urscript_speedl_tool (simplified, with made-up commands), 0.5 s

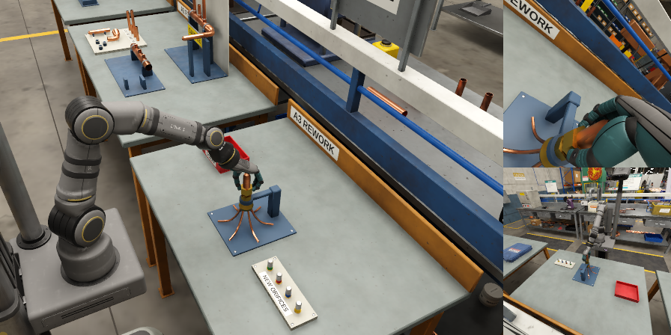R 10 861 978, -1 100 0, 99 1 11, 27, tips 14 20 105, 20 59 105, 6 59 105. Base. Camera 1024, 2 63 78, 100 -3 0

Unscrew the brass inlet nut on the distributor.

speedl(in_tool([0.000, 0.001, 0.000, 0.00, -0.01, -1.38]), a=5)
rq_move(216)
set_thumb([0.000, 0.000, 0.000])
set_index([0.000, 0.000, 0.000])
set_middle([0.000, 0.000, 0.000])
set_base([0.000, 0.000, 0.000])
